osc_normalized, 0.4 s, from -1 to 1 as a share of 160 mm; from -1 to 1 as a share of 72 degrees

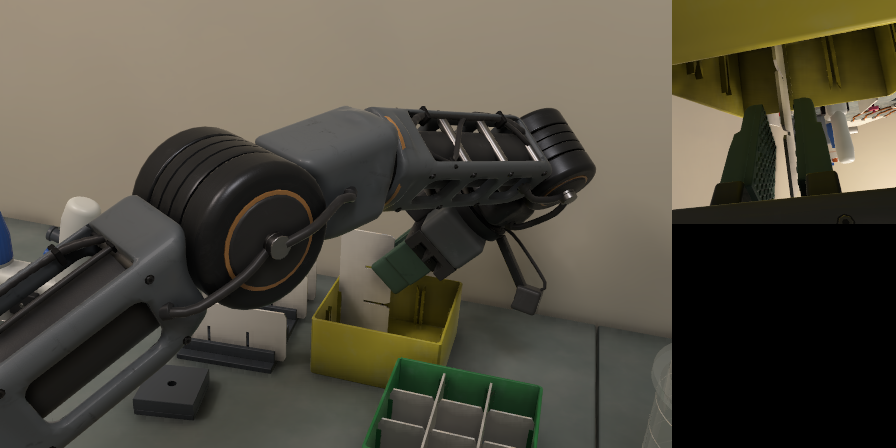R 618 12 89, -27 63 -73, -92 -39 1, 16. Base. Camera 27 -390 467, 70 57 -42, 65 -76 4

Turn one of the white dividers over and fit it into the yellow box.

[0.001, -0.007, -0.009, 0.016, 0.005, 0.000, 1.00, 0.000, 0.000, 0.000]
